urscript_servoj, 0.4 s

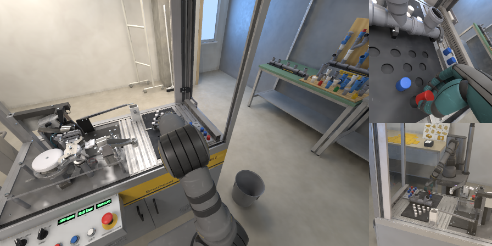R joints -25 25 -32 103 -15 38 62, 517 -68 36, -8 12 -99, 58 -80 -15, 14, tips 13 26 104, 18 53 105, 4 53 105. Torso joints 496. Base. Camera 16 123 619, 69 -33 -65, -43 -90 0
servoj([-0.4363, 0.4345, -0.5594, 1.8036, -0.2547, 0.6605, 1.0848])
rq_move(210)
set_thumb([0.013, 0.026, 0.104])
set_index([0.018, 0.053, 0.105])
set_middle([0.004, 0.053, 0.105])
set_torso([0.496])
set_base([0.000, 0.000, 0.0000])

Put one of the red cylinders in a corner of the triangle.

servoj([-0.4434, 0.4536, -0.5566, 1.8055, -0.2506, 0.6618, 1.1043])
rq_move(254)
set_thumb([0.013, 0.033, 0.102])
set_index([0.017, 0.048, 0.103])
set_middle([0.003, 0.051, 0.105])
set_base([0.000, 0.000, 0.0001])
